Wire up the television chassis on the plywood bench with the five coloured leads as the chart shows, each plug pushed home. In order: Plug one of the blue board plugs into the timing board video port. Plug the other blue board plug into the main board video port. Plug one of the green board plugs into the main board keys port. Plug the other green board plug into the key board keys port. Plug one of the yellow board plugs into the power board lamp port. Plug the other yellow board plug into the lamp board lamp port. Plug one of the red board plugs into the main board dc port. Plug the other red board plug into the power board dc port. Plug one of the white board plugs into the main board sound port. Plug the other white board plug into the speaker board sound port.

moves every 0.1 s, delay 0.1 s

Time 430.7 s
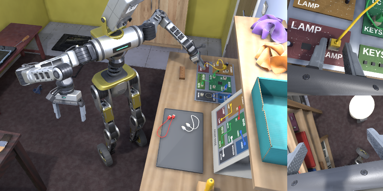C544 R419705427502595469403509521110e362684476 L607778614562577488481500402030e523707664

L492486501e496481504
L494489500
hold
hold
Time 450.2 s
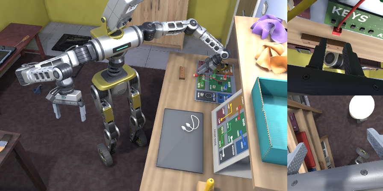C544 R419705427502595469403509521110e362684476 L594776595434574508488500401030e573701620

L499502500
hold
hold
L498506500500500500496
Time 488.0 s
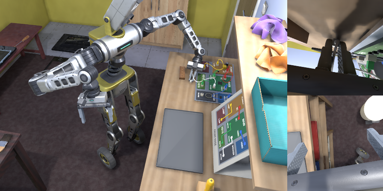C544 R449705424508595470400509501110e383684460 L580785581470560426593500462011e555701651

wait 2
L500486500
L501471499501501500500
L503458497502503502500
L505452493504506504500
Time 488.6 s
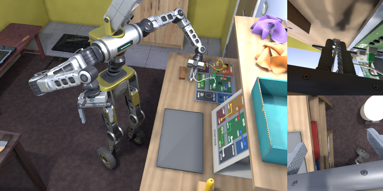C544 R449705424508595470400509501110e383684460 L580779581470561426592500462011e553698654

L507457490510511504500
L510466488517513503500
L511475484522512501500
L510480481523510498500
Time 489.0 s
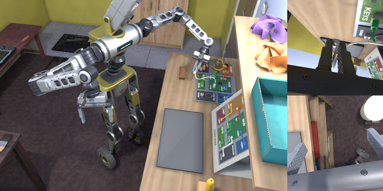C544 R449705424508595470400509501110e383684460 L583761577457569441586512450011e555697652

L508486478523506495500
L506491476524503492500
L503496475523501489500
L502498475522499488500e516498463
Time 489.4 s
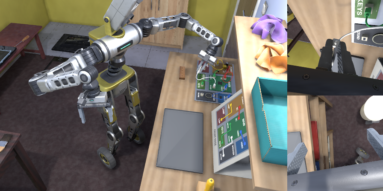C544 R449705424508595470400509501110e383684460 L587754568457586474582525448011e565701638

L501500477522498488500e515497459
L502501477522497487500e513496456
L502503477522497487500
L502504477521497487500
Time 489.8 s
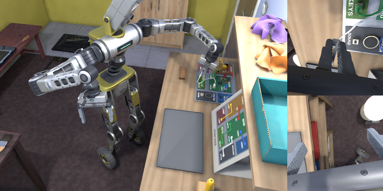C544 R449705424508595470400509501110e383684460 L588754558474596505588526459011e571700620

L503507478521496486500
L504510479521496485500
L506514483519497484500
L508519488518497484500
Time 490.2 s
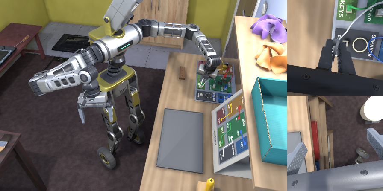C544 R449705424508595470400509501110e383684460 L590757548493593536594518472011e573700597

L507522493515497485500
L505522496512497487500
L503521499508498492500
L501519500505499496500
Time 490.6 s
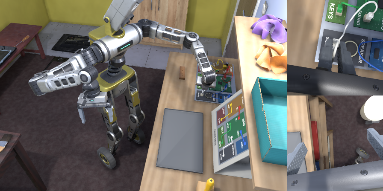C544 R449705424508595470400509501110e383684460 L593766544510582557598503479011e569704581

L500512500
hold
hold
hold
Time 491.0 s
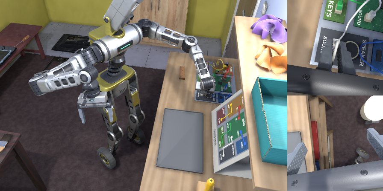C544 R449705424508595470400509501110e383684460 L593771544512579561598500480011e568708578

L506501499
L512502498
L514506497
L513511497
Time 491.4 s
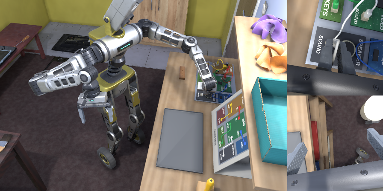C544 R449705424508595470400509501110e383684460 L596772544512579561598500481011e567708576

L503512499
L493510502
L489504503e503498506
L489499502
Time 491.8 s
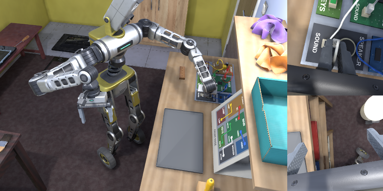C544 R449705424508595470400509501110e383684460 L596776544512579561598500480011e566710574

L492496502
L494497502
hold
hold
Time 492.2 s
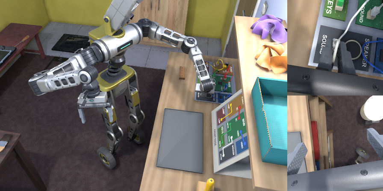C544 R449705424508595470400509501110e383684460 L593775544512579560598500480011e567709577

hold
L497501500
L495503501
L496505502
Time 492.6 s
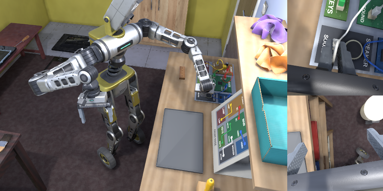C544 R449705424508595470400509501110e383684460 L592775544512579560598500480011e567709577

L498506501
L500505500
hold
L503500499
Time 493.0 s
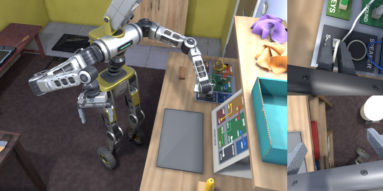C544 R449705424508595470400509501110e383684460 L592777545512579561598500480011e567710577

L507500498
L508500498
L507500498
L507502498
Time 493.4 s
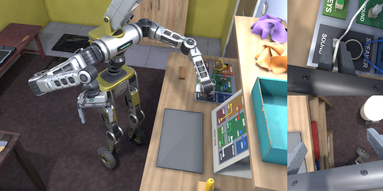C544 R449705424508595470400509501110e383684460 L594777544512579561598500481011e566710576

L506502499
L503501500
hold
L497498501
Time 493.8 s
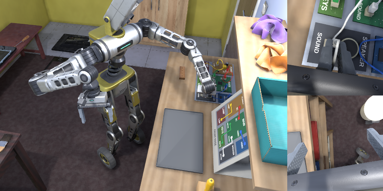C544 R449705424508595470400509501110e383684460 L596777544512579560598500480011e566710575

L494497501
L494497502
L495498501
hold
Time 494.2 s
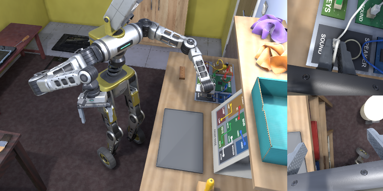C544 R449705424508595470400509501110e383684460 L594776545512579560598500480011e567710576

L499500500
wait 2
L500493499
L500485497
L503483495
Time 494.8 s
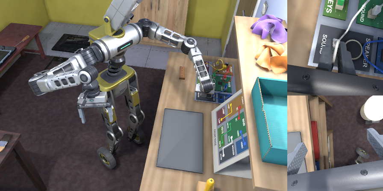C544 R449705424508595470400509501110e383684460 L593775544512579560598500480011e567709577

L507486493
L510494492
L511502493
L507511496
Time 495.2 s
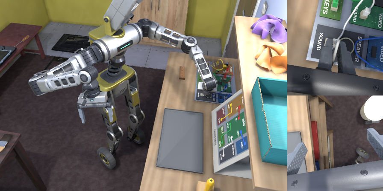C544 R449705424508595470400509501110e383684460 L596770541512579560598500480011e566707574

L503516499
L500516501
L500513501
L500507501
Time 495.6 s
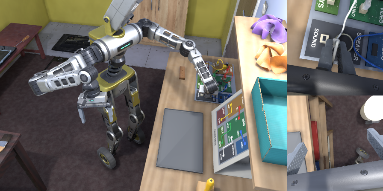C544 R449705424508595470400509501110e383684460 L598775541512579561598500480011e564710571

L500502500
hold
hold
L496501502
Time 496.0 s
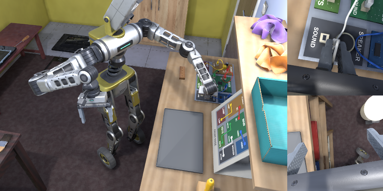C544 R449705424508595470400509501110e383684460 L598777541512579560598500480011e564711570

L493501503
L493501505
L494500506e505496507
L495500505
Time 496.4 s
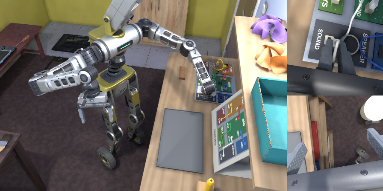C544 R449705424508595470400509501110e383684460 L595778542512579560598500480011e565711573

L496499504
L496500503
L497500503
hold
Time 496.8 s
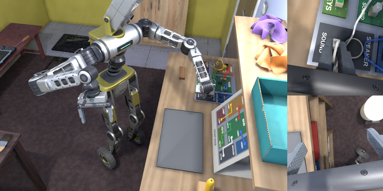C544 R449705424508595470400509501110e383684460 L594777544512579560598500480011e566710576

hold
hold
L500503500
L500505500
L500508500
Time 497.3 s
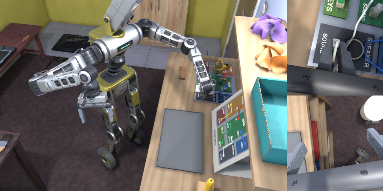C544 R449705424508595470400509501110e383684460 L593778544512579560598500480011e566710576

L500511500
L500514500
L500515500
L500512500
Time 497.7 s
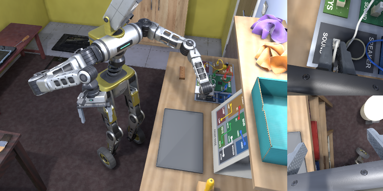C544 R449705424508595470400509501110e383684460 L593780544512578561598500481011e565712575

hold
L500508500
L500504500
L500501500
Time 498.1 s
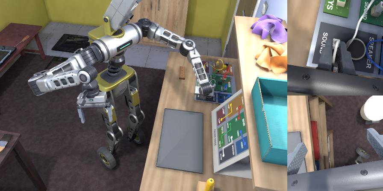C544 R449705424508595470400509501110e383684460 L593780544512578562598500481011e565712574

L500500500
hold
hold
L500499500500500500519
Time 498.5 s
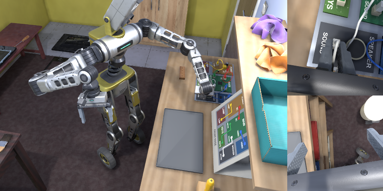C544 R449705424508595470400509501110e383684460 L593780544512579560598500480011e566712576

hold
hold
hold
L500498498
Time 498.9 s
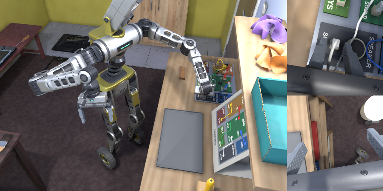C544 R449705424508595470400509501110e383684460 L593779544512579560598500480030e566711576

L499492496
L498487493
L498485492
L499488493
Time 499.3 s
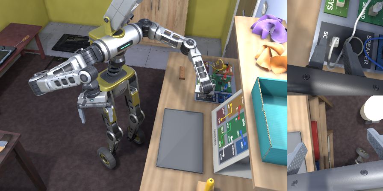C544 R449705424508595470400509501110e383684460 L593776542512579560598500480030e566710575

hold
hold
hold
L499487497500500500510
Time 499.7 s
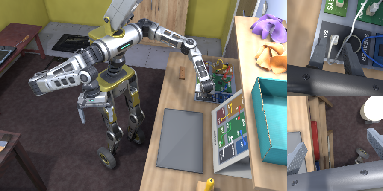C544 R449705424508595470400509501110e383684460 L593773541512579560598500480030e566709574

L499473495
L499460496499502501500e506473505
L499454501498506504500e509461509
Re500500500 L500455506495512508500e510458522
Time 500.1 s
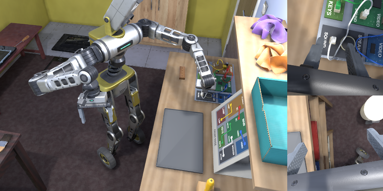C544 R449705424508595470400509501110e383684460 L592760539513580559597501478040e567703575

L500462511493517511500e510462530
L500469515492519511500e508466536
L500474516491520511500e506473539
L500477516491520510500e504482541
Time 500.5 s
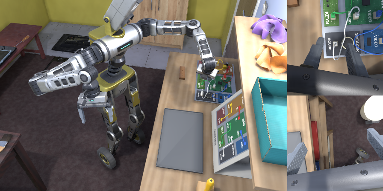C544 R449705424508595470400509501110e383684460 L592744545514588546587511453040e571686587

L501478517491520509500
L501480518491521508500
L501482519492522507500
L501483520492522506500
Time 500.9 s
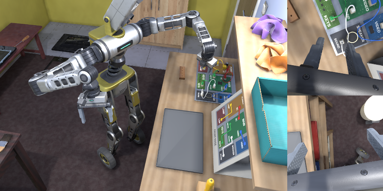C544 R449705424508595470400509501110e383684460 L592735552515595529566512426040e572680605

L501484521493522505500
L500486522494523504500
L500487522494524503500
L500487523495524502500
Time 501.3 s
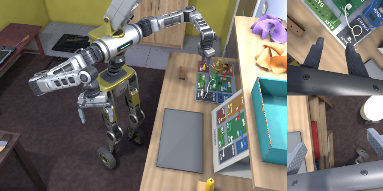C544 R449705424508595470400509501110e383684460 L592728562515598513536507407040e570681623

L500488524497524501500
L499489525497524500500
L499491526498524499500
L499491527499524498500
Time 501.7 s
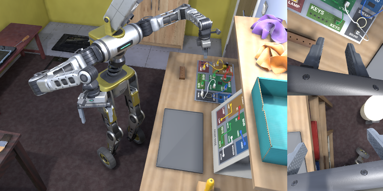C544 R449705424508595470400509501110e383684460 L592723572517599501500501400040e564685638

L499491528499524498500
L499491530499525498500
L499492532499524497500
L499493531500521497500
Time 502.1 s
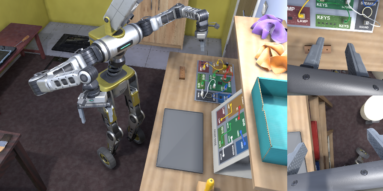C544 R449705424508595470400509501110e383684460 L591719585519598492463500407040e556690651

L499493528500518497500
L499494522499514498500
L499496517499509499500
L499498509500504499500
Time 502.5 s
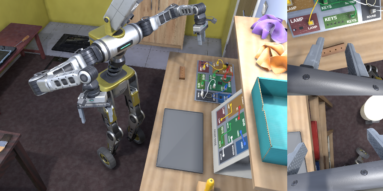C544 R449705424508595470400509501110e383684460 L591716596521597485442500419040e548696659

L500499503
L500500500500500500500
hold
hold
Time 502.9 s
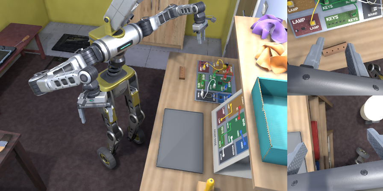C544 R449705424508595470400509501110e383684460 L590716598521597485440500420040e546697661

hold
hold
hold
hold
